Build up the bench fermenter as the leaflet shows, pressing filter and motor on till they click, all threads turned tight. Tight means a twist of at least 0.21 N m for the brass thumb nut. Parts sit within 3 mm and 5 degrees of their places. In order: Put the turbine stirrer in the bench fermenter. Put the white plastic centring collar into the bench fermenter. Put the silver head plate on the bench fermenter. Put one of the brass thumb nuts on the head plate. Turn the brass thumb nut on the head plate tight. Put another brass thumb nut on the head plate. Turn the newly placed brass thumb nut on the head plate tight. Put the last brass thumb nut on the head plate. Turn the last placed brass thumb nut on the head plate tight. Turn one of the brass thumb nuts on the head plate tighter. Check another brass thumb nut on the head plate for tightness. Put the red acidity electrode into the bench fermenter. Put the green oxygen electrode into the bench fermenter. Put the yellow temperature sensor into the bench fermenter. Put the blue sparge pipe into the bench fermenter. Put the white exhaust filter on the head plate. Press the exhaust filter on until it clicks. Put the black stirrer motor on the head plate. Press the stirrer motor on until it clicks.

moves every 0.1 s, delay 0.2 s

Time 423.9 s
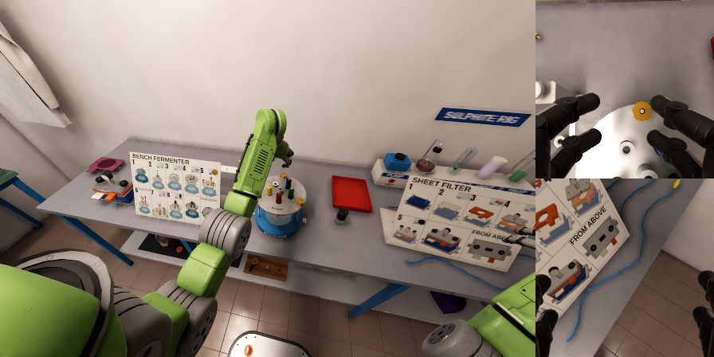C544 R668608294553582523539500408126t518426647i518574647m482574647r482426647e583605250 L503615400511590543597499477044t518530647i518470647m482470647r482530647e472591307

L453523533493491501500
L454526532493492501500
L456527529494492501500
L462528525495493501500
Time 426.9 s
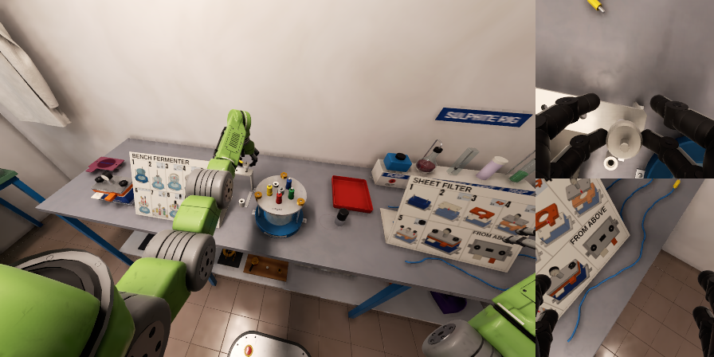C544 R669608293553582523539500408126t518426647i518574647m482574647r482426647e584605249 L473635421500596528600500500044t518530647i518470647m482478647r482522647e462581327

L534476466499486500500
L536481463499485500500
L536486462499484500500
L535489462499483500500
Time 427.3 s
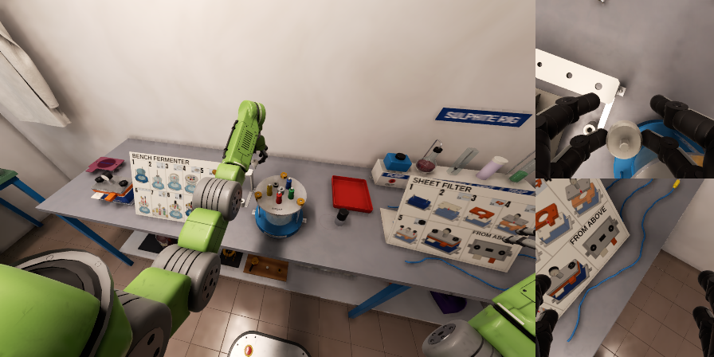C544 R668608293553582523539500408126t518426647i518574647m482574647r482426647e583605249 L485623409496596528599499517044t518530647i518470647m482478647r482522647e468583320

L532493464499483500500
L528497468499485500500
L521503475498489500500
L514507482499492501500
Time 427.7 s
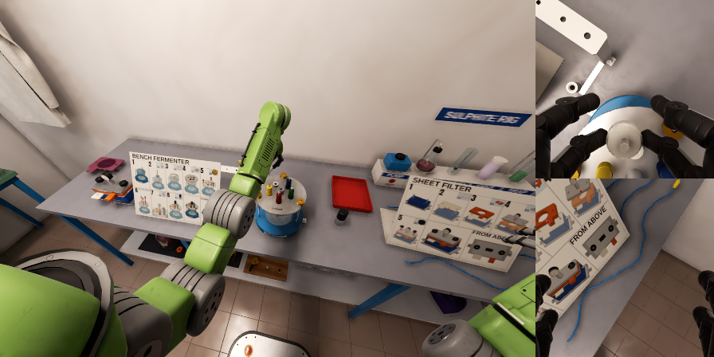C544 R668608293553582523539500408126t518426647i518574647m482574647r482426647e583605249 L500619393489596526591499541044t518530647i518470647m482478647r482522647e478586310

L507509490
L501510496499498500500
L499510498
L498509499
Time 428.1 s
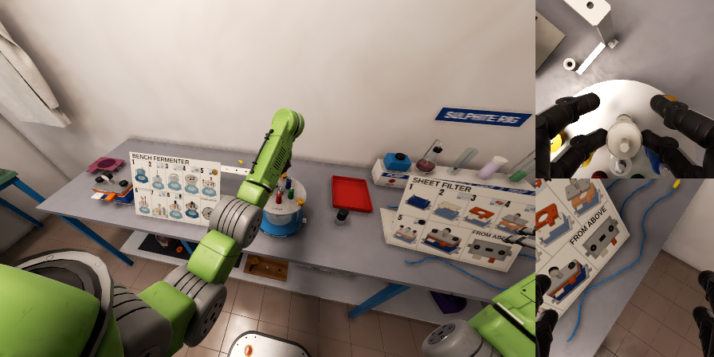C544 R668608294553582523539500408126t518426647i518574647m482574647r482426647e583605250 L504623388486596524588500548044t518530647i518470647m482478647r482522647e480588307

L499508499
L499508499
L499508499
L499507499
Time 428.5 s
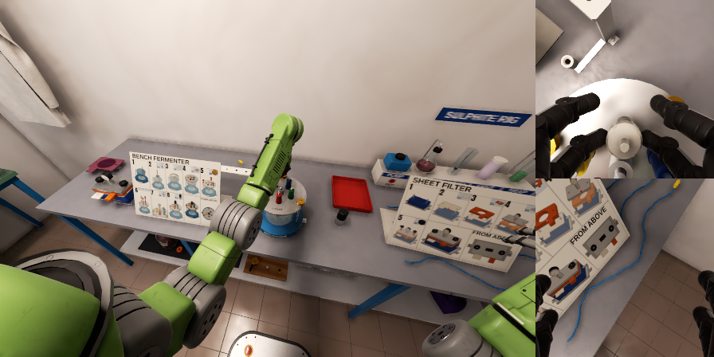C544 R668608293553582523539500408126t518426647i518574647m482574647r482426647e583605249 L504627388486596524587500548044t518530647i518470647m482478647r482522647e480590307

L498504499
hold
hold
Lm500492500r500508500
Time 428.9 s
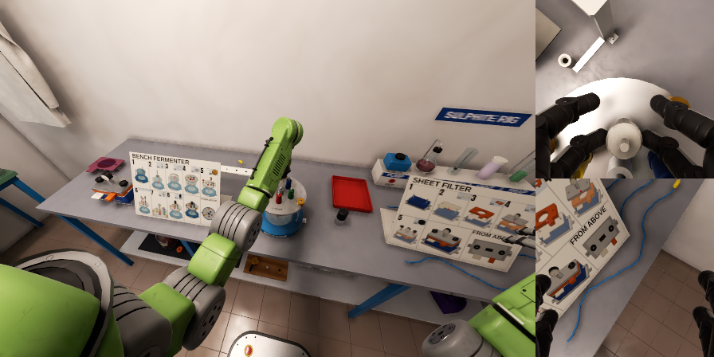C544 R668608293553582523539500408126t518426647i518574647m482574647r482426647e583605249 L504629388487596524587500548044t518530647i518470647m482478647r482522647e480591307

Lm500489500r500511500
Lm500489500r500511500
L499500499m500494500r500506500
Lm500501500r500499500
Lm500504500r500496500
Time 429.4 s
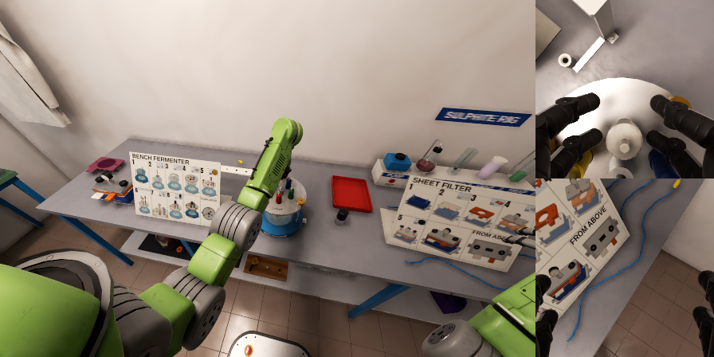C544 R668608293553582523539500408126t518426647i518574647m482574647r482426647e583605249 L504629388487596524587500548044t518530647i518470647m482468647r482532647e480591307

hold
Lr500497500
hold
Lm500501500
hold
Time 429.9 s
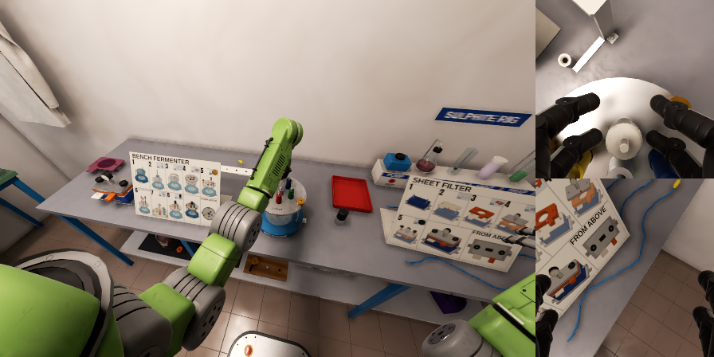C544 R668608293553582523539500408126t518426647i518574647m482574647r482426647e583605249 L504629388487596524587500548044t518530647i518470647m482472647r482528647e480591307

hold
L499493499
L499488499
L499486499
L498487499
L498491499
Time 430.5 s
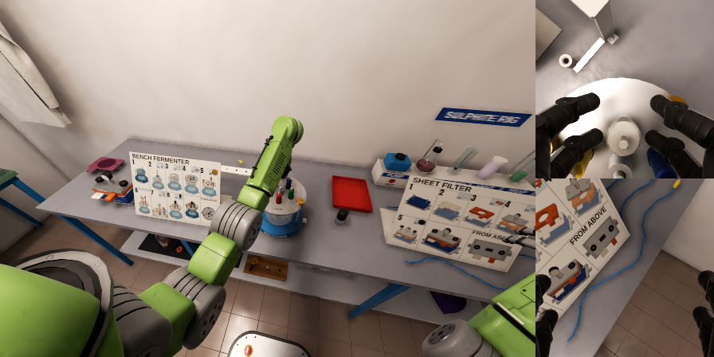C544 R668608293553582523539500408126t518426647i518574647m482574647r482426647e583605249 L504626388487596524588500548044t518530647i518470647m482472647r482528647e480589307

hold
hold
Lm500508500r500492500
Lm500510500r500490500
Lm500510500r500490500
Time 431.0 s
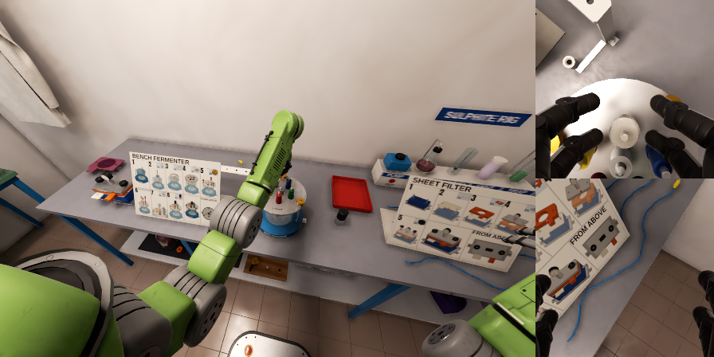C544 R668608293553582523539500408126t518426647i518574647m482574647r482426647e583605249 L504624388487596524587500548044t518530647i518470647m482472647r482528647e480588307

Lm500508500r500492500
hold
hold
hold
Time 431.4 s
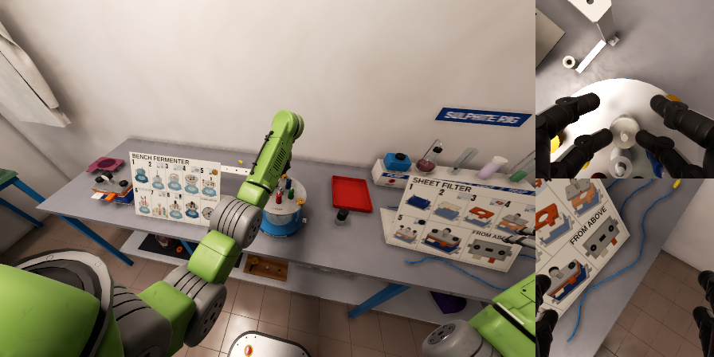C544 R668608293553582523539500408126t518426647i518574647m482574647r482426647e583605249 L504624388487596524587500548044t518530647i518470647m482482647r482517647e480588307

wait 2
L499504499
L499508499
L499509499
L499512499
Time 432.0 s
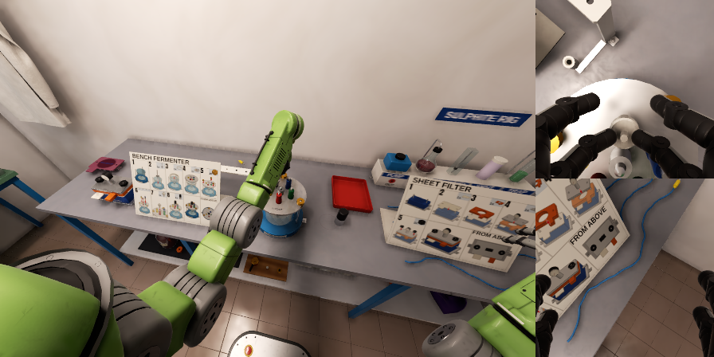C544 R668608293553582523539500408126t518426647i518574647m482574647r482426647e583605249 L504624388487596524587500549044t518530647i518470647m482485647r482515647e480588307

L499515500
L499516500m500501501r500501501
Lm500501502r500501502
L498515499m500504502r500502503
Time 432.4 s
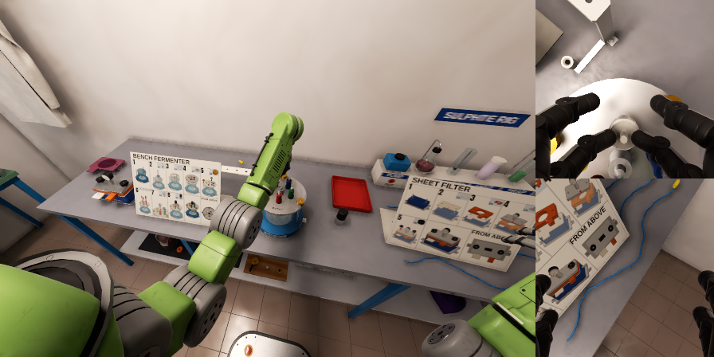C544 R668608294553582523539500408126t518426647i518574647m482574647r482426647e583605251 L505625390487596525588499548044t518530647i518470647m482485646r482514646e480589309

L498511499m500505502r500501503
L499506499
L499502499
L499499500m500499499r500500499
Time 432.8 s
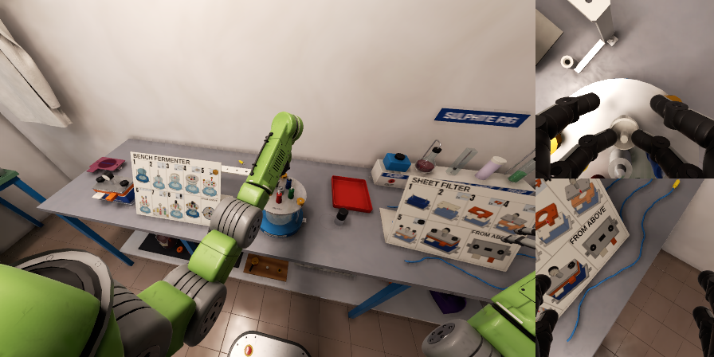C544 R669608294553582523539500408126t518426647i518574647m482574647r482426647e584605251 L504625390487596524588499548044t518530647i518470647m482486647r482515647e480589309

L499498499m500497498r500501498
Lm500494498r500504498
Lm500498499r500501499
Lm500500501
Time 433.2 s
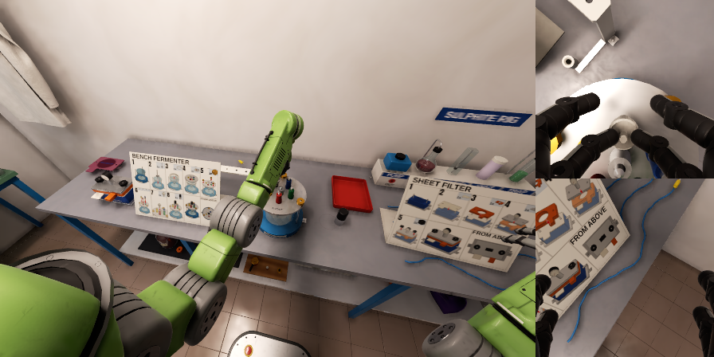C544 R668608294553582522539500408126t518426647i518574647m482574647r482426647e583605249 L504624388487596523588500548044t518530647i518470647m482486646r482514646e480588307

Lm500502501r500499501
Lr500499501
L499500500m500489500r500512501
Lm500490500r500511500
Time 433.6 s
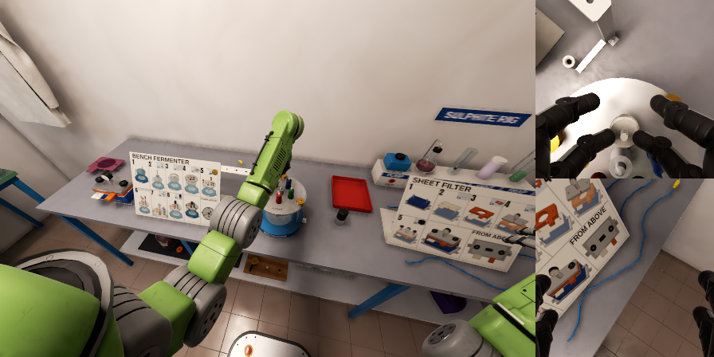C544 R668608293553582523539500408126t518426647i518574647m482574647r482426647e583605250 L504624388487596524587500548044t518530647i518470647m482484647r482515646e480588307

Lm500489500r500511500
hold
hold
hold
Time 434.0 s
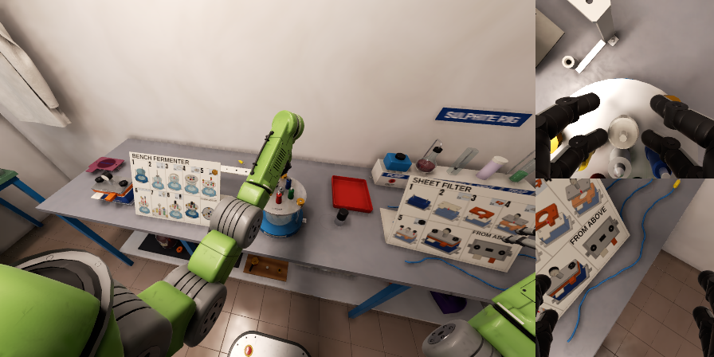C544 R668608293553582523539500408126t518426647i518574647m482574647r482426647e583605249 L504624388487596524587500548044t518530647i518470647m482475647r482526647e480588307

hold
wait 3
L498504499
L498509499
L498511499
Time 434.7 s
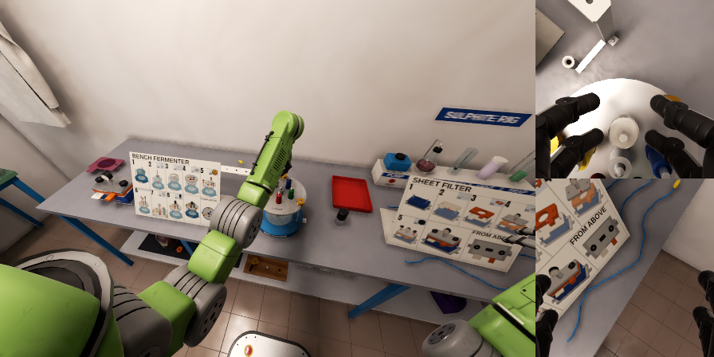C544 R668608293553582523539500408126t518426647i518574647m482574647r482426647e583605249 L504625388487596524587500548044t518530647i518470647m482473647r482528647e480589307

L499510499
L499506499
hold
hold
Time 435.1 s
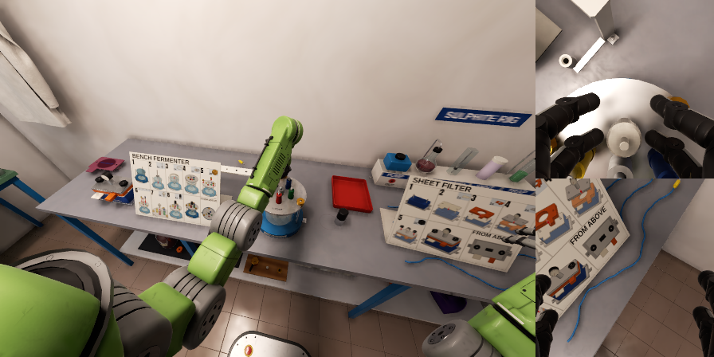C544 R668608293553582523539500408126t518426647i518574647m482574647r482426647e583605249 L504629388487596524587500549044t518530647i518470647m482473647r482528647e480591307

Lm500509500r500492500
Lm500515497r500485497
Lm500515497r500485497
Lm500517494r500484495
Lr500483494
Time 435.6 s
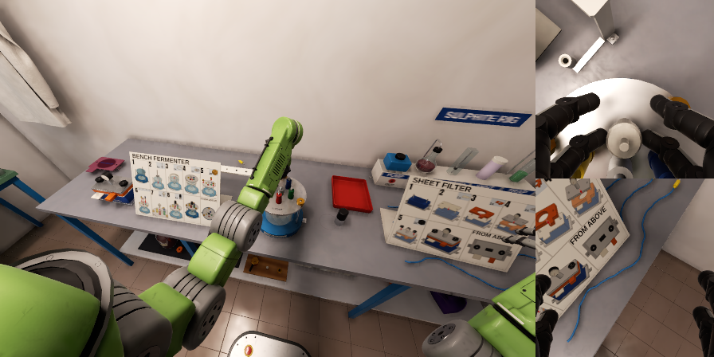C544 R668608293553582523539500408126t518426647i518574647m482574647r482426647e583605249 L504629388487596524587500548044t518530647i518470647m482478647r482522647e480591307

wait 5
L499498499
hold
hold
Lm500494500r500506500
Lm500489500r500511500
Lm500489499r500511499
Lm500493500r500508500
Lm500501500r500499500
Lm500504500r500496500
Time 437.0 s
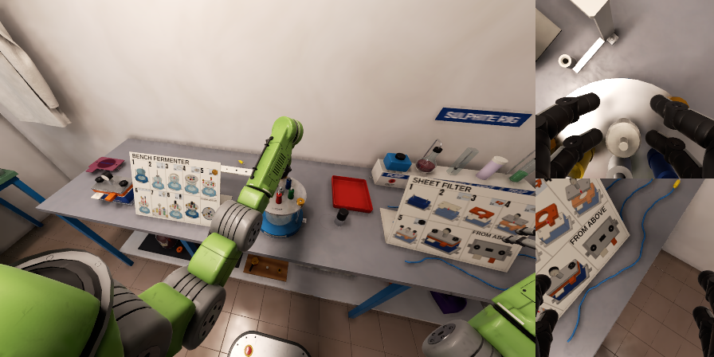C544 R668608293553582523539500408126t518426647i518574647m482574647r482426647e583605249 L504628388487596524587500548044t518530647i518470647m482470647r482530646e480591307

hold
Lm500503500r500497500
hold
hold
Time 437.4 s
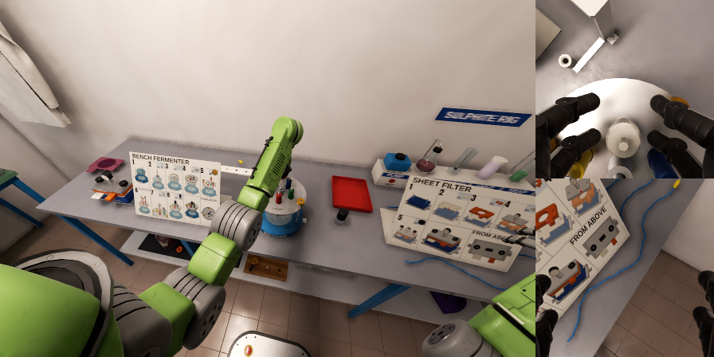C544 R668608293553582523539500408126t518426647i518574647m482574647r482426647e583605249 L504629388487596524587500548044t518530647i518470647m482471646r482529646e480591307

L498489499t500505500i500495500m500493500r500507500
L500477498500501500500t500506500i500494500m500492500r500508500
L506463497501503500500
L516458495502508501500
L535468490504516501500
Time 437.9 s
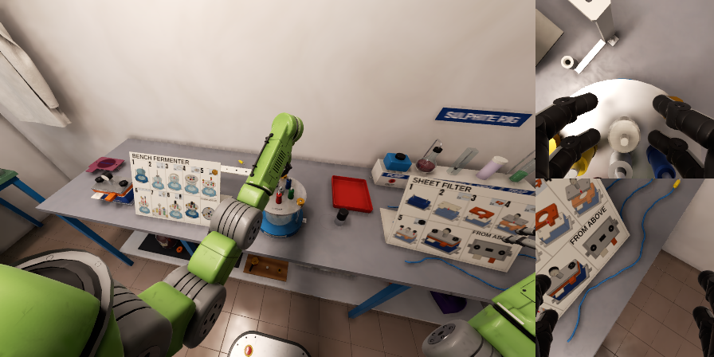C544 R668608293553582523539500408126t518426647i518574647m482574647r482426647e583605249 L504624388487596524588500548051t518534647i518467647m482468646r482532646e480588307

L551485486506522502500
L559500484507525502500
L560510484508526501500
L558517485508525500500
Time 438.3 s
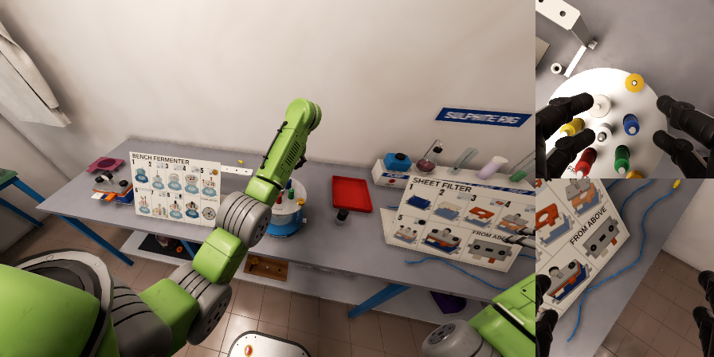C544 R668608293553582523539500408126t518426647i518574647m482574647r482426647e583605249 L522612385492594533597500524055t518536647i518464647m482464646r482536646e489583303

L557522485507524499500e516515485
Re500498500 L556524484506523498500e515515487
L555526484506522498500
L554530484506521497500
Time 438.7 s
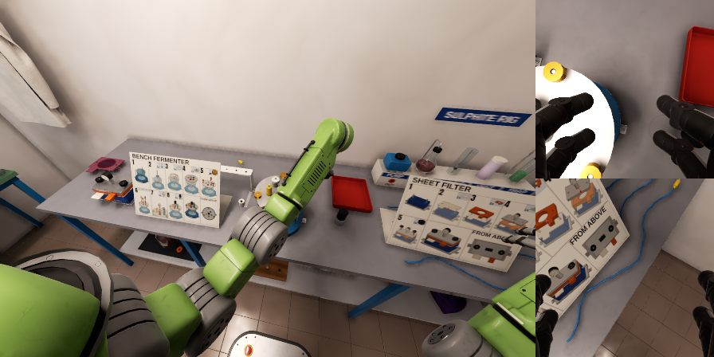C544 R668608294553582523539500408126t518426647i518574647m482574647r482426647e583605250 L544618380503590543600501492055t518536647i518464647m482464646r482536646e495589298

L552531484506519497500
L545532484505517497500
L537531486504515497500
L526528490503510497500
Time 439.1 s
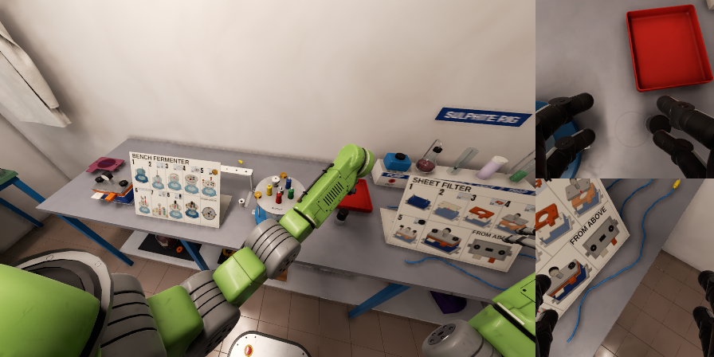C544 R668608294553582523539500408126t518426647i518574647m482574647r482426647e583604249 L571632373519586547592501460055t518536647i518464647m482464646r482536646e502596293

L515524494502506497500
L505514497
L500505499
hold
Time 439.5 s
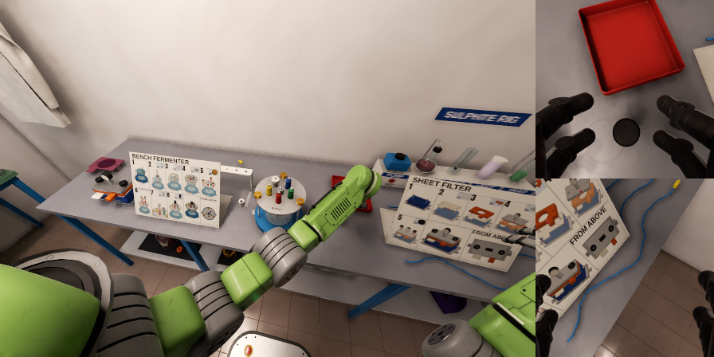C544 R668608294553582523539500408126t518426647i518574647m482574647r482426647e582604249 L582643369527584546586500449055t518536647i518464647m482464646r482536646e504600292

hold
L498508500
L498516500
L498524499
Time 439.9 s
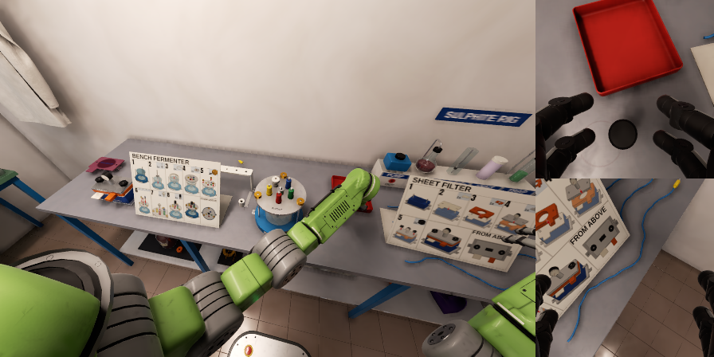C544 R668608294553582523539500408126t518426647i518574647m482574647r482426647e583604249 L582643369528584547586500448055t518536647i518464647m482464646r482536646e504600292

L498526499
L498526499
L498521499
L499516499
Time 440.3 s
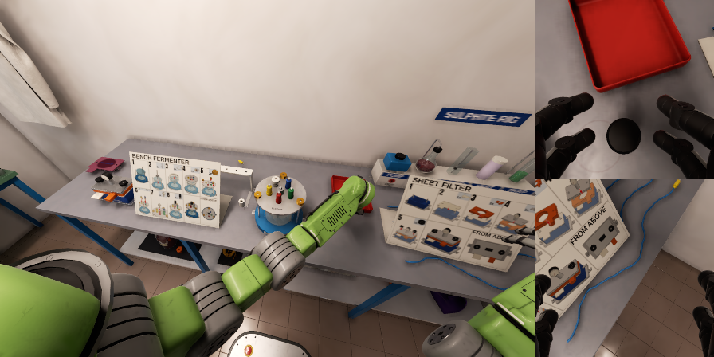C544 R668608294553582523539500408126t518426647i518574647m482574647r482426647e583604249 L582653369528584546586500448055t518536647i518464647m482464646r482536646e504603292

L499512499
L499506499
hold
hold
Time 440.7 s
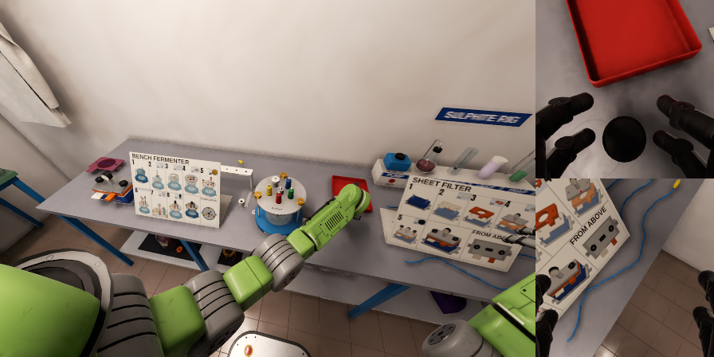C544 R668608294553582523539500408126t518426647i518574647m482574647r482426647e583604249 L582661369528584546586500448055t518536647i518464647m482464646r482536646e503605292

Lm500510500r500491500
Lm500509502r500491502
Lm500514499r500486499
Lm500515498r500485498
Lm500517496r500484496
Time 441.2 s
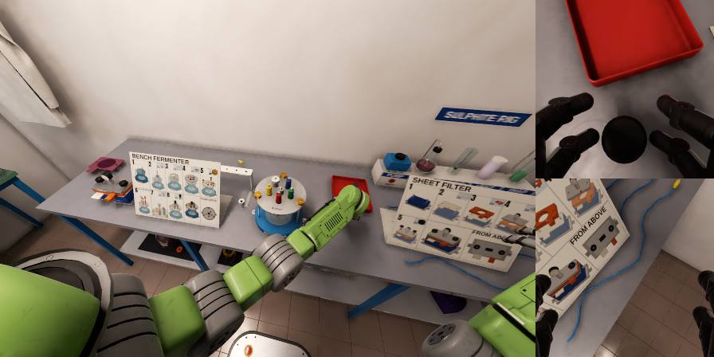C544 R668608294553582523539500408126t518426647i518574647m482574647r482426647e583604249 L582661369528584547586500448055t518536647i518464647m482470647r482530647e503606292

Lm500517495r500483495
hold
hold
Lm500517495
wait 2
L498492499
L497483499
L492472501
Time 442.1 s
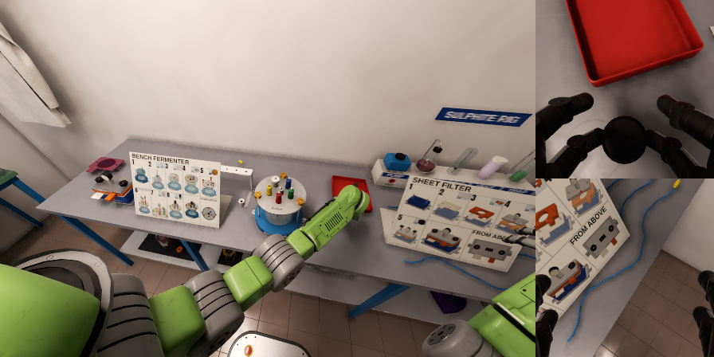C544 R668608294553582523539500408126t518426647i518574647m482574647r482426647e583604249 L581661369528584546586500448055t518536647i518464647m482475647r482525647e503606291

L484465502500499500500
L476459504500497500500
L469456505500496500500
L466456506500496500500
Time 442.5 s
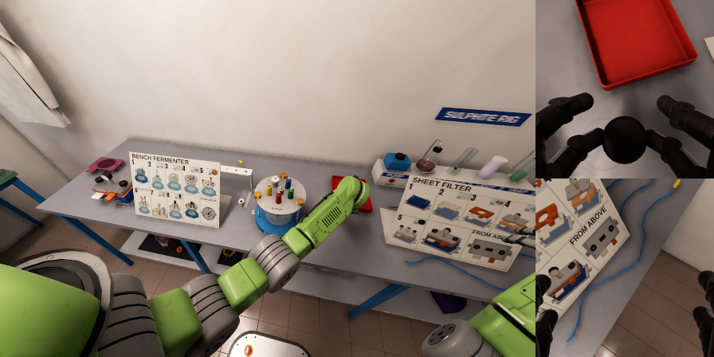C544 R668608294553582523539500408126t518426647i518574647m482574647r482426647e582604249 L577649370528584547586500449055t518536647i518464647m482475647r482525647e501605291

L464457506500495501500
L463459506500495501500
L462459505500495501500
L461460505499494501500
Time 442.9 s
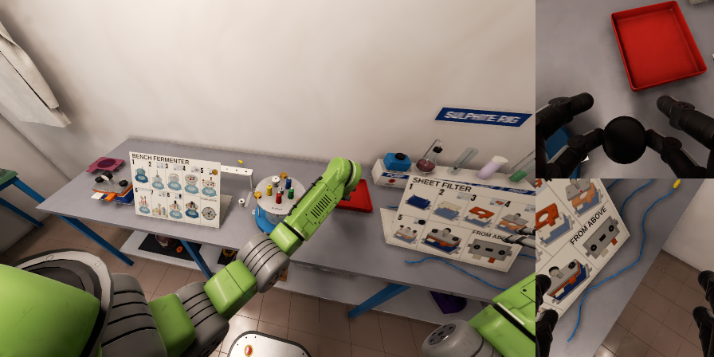C544 R668608294553582523539500408126t518426647i518574647m482574647r482426647e583604249 L563632373525583549589500455055t518536647i518464647m482475647r482525647e495603291

L461460505499494500500
L460461504499494500500
L459461504500494501500
L458462503500494501500
